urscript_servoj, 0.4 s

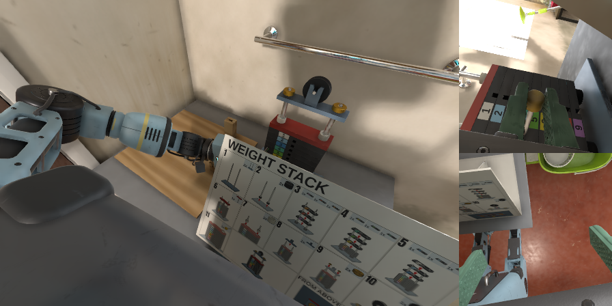R joints 148 67 -75 130 -47 114 -106, 280 -292 368, 0 0 -100, 0 -100 0, 110. L joints 107 53 -117 100 -151 -43 -51, 486 113 128, 13 -99 0, 1 1 -100, 17. Torso joints 427. Base. Head 27 48. Camera 173 36 514, 60 30 -74, 45 -89 0
servoj([2.5774, 1.1752, -1.3075, 2.2654, -0.8268, 1.9882, -1.8531]) # right
rq_move(0) # right
servoj([1.8600, 0.9275, -2.0483, 1.7455, -2.6291, -0.7510, -0.8879]) # left
rq_move(215) # left
set_torso([0.427])
set_base([0.000, 0.000, 0.0000])
set_head([0.4710, 0.8382])

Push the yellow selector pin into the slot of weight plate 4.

servoj([1.8346, 0.8998, -2.0187, 1.7736, -2.5992, -0.6899, -0.9205]) # left
rq_move(255) # left
set_base([0.000, 0.000, -0.0005])
set_head([0.4702, 0.8372])
